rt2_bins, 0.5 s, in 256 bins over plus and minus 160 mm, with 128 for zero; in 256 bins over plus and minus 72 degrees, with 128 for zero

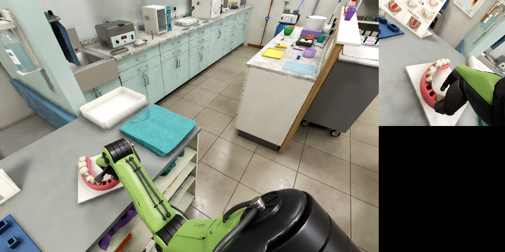R 596 -83 64, -1 -2 -100, 97 25 -1, 19, tips 15 23 124, 15 71 125, 6 44 74, -10 41 65. Base. Head -42 42. Camera 112 -56 663, 55 -50 -67, -67 -74 0

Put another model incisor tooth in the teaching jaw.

0 138 85 178 128 129 110 203 128 128 128 128 128 128 128 128 128 128 128 128 128 128 128 128 128
